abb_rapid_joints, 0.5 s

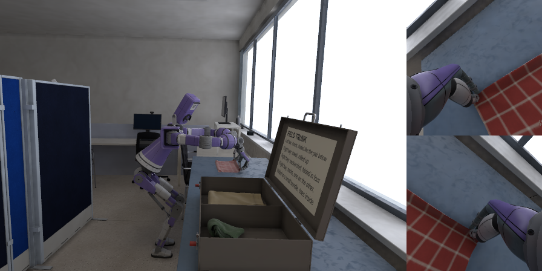R joints 125 41 -92 75 80 -74 36, 634 -218 30, -32 0 -95, 95 1 -32, 0, tips 15 43 123, 21 55 126, 4 54 124, -13 50 122. L joints 124 30 -89 75 76 -78 46, 633 126 30, -33 0 -94, -94 0 33, 0, tips 15 -42 123, 22 -54 126, 4 -53 124, -13 -49 122. Torso joints 288. Base. Camera 307 -2294 543, 1 99 -12, 100 -1 3
T_ROB_R: MoveAbsJ [125.4,40.7,-91.8,75.5,80.2,-73.7,36.1], vmax, fine, tool0;
T_ROB_R: g_MoveTo 0.0;
T_ROB_R: Set_thumb [15.2,43.1,122.7];
T_ROB_R: Set_index [20.7,55.0,125.6];
T_ROB_R: Set_middle [4.3,53.7,124.1];
T_ROB_R: Set_ring [-12.7,49.9,121.9];
T_ROB_L: MoveAbsJ [123.6,30.0,-88.7,74.9,75.9,-77.8,46.2], vmax, fine, tool0;
T_ROB_L: g_MoveTo 0.0;
T_ROB_L: Set_thumb [14.9,-42.0,123.1];
T_ROB_L: Set_index [21.5,-54.2,125.7];
T_ROB_L: Set_middle [3.9,-53.4,124.4];
T_ROB_L: Set_ring [-12.7,-49.0,122.0];
Set_torso [288.4];
Set_base [0.0,0.0,0.0];

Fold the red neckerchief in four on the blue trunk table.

T_ROB_R: MoveAbsJ [124.8,39.0,-91.6,72.2,80.6,-73.6,34.5], vmax, fine, tool0;
T_ROB_R: Set_thumb [16.3,52.9,118.8];
T_ROB_R: Set_index [20.1,46.0,122.2];
T_ROB_R: Set_middle [4.4,52.3,124.1];
T_ROB_R: Set_ring [-12.7,50.2,122.0];
T_ROB_L: MoveAbsJ [123.0,28.5,-88.6,71.4,76.2,-77.3,44.3], vmax, fine, tool0;
T_ROB_L: g_MoveTo 0.3;
T_ROB_L: Set_thumb [16.3,-51.8,119.7];
T_ROB_L: Set_index [20.5,-45.3,122.4];
T_ROB_L: Set_middle [4.1,-51.3,123.4];
Set_base [0.0,-0.1,0.0];
